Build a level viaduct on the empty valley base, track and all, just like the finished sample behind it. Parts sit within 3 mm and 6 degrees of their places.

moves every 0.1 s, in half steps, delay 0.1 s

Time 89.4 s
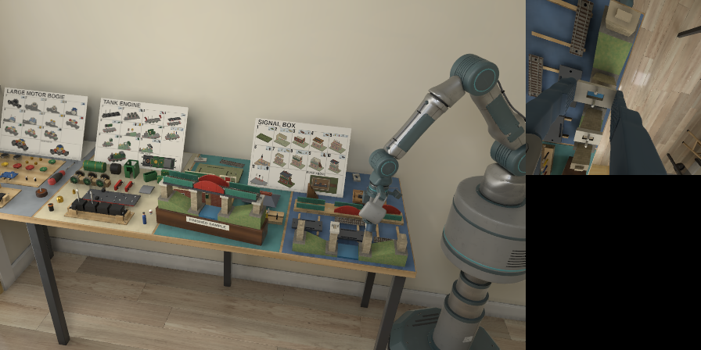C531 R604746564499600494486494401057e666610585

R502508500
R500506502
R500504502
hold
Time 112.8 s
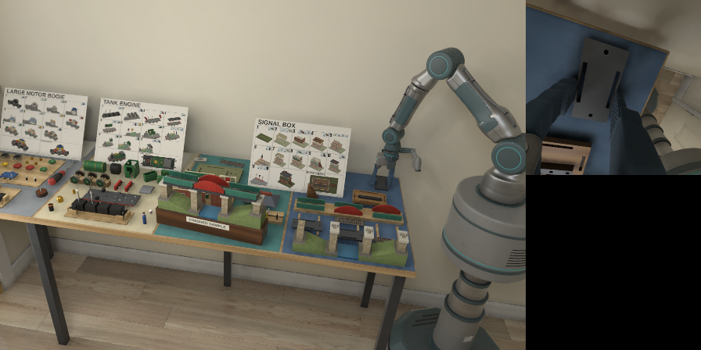C531 R655777691509600498598491483056e675625664

R477450487502538502500
R464444481501556504500
R455442476501566504500
R452442475499572503500
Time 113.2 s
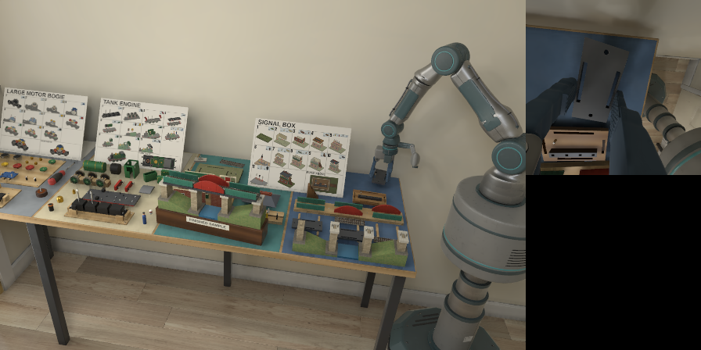C531 R650768689507600498591493459056e677619658

R450442476499574503500
R452442476500574503500
R451442474500572503500
R451442476498572503500
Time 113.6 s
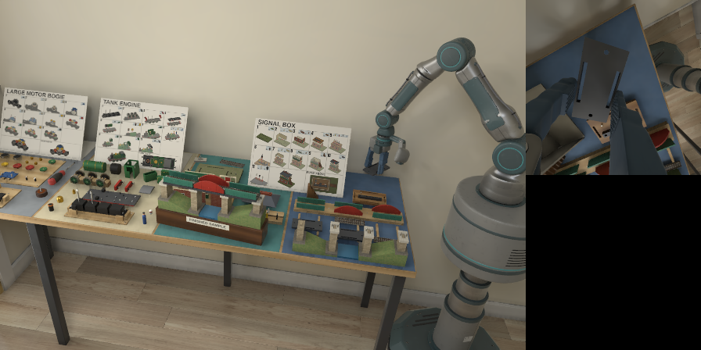C531 R639756684504600496557494418056e678613650

R452442475496572503500
R457446478496568501500
R461452479496560499500
R471464485498544500500
